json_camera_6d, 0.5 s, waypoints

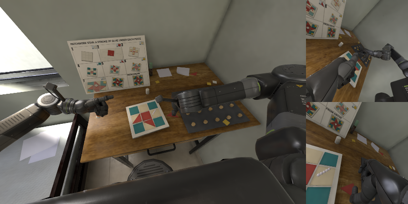R 107 34 563, -5 61 79, 9 -79 61, 26, tips 16 18 106, 16 75 108, 6 44 74, -10 40 66, -21 39 60. L -183 54 424, 80 56 -22, -54 52 -66, 0, tips 54 -100 78, 23 -47 56, 6 -37 54, -12 -35 50, -28 -38 62. Base. Head -10 52. Camera 1477, 0 -61 -79
{"right": {"position": [0.107, 0.034, 0.563], "rotation": [-0.995, -0.103, 0.012, 0.089, -0.786, 0.611], "gripper": 0.026, "thumb": [0.016, 0.018, 0.106], "index": [0.016, 0.075, 0.108], "middle": [0.006, 0.044, 0.074], "ring": [-0.010, 0.040, 0.066], "little": [-0.021, 0.039, 0.060]}, "left": {"position": [-0.183, 0.054, 0.424], "rotation": [0.257, -0.648, -0.717, -0.544, 0.516, -0.661], "gripper": 0.000, "thumb": [0.054, -0.100, 0.078], "index": [0.023, -0.047, 0.056], "middle": [0.006, -0.037, 0.054], "ring": [-0.012, -0.035, 0.050], "little": [-0.028, -0.038, 0.062]}, "base": [0.000, 0.000, 0.000], "head": [-0.176, 0.908]}

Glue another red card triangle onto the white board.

{"right": {"position": [0.111, 0.055, 0.566], "rotation": [-0.995, -0.101, 0.011, 0.086, -0.786, 0.612], "gripper": 0.026, "thumb": [0.017, 0.019, 0.106], "index": [0.016, 0.075, 0.108], "middle": [0.006, 0.044, 0.075], "ring": [-0.010, 0.040, 0.066], "little": [-0.021, 0.039, 0.060]}, "left": {"position": [-0.183, 0.054, 0.424], "rotation": [0.258, -0.648, -0.717, -0.544, 0.516, -0.662], "gripper": 0.000, "thumb": [0.054, -0.100, 0.078], "index": [0.023, -0.049, 0.055], "middle": [0.005, -0.041, 0.054], "ring": [-0.013, -0.037, 0.047], "little": [-0.029, -0.040, 0.060]}, "base": [0.000, 0.000, 0.000], "head": [-0.174, 0.905]}
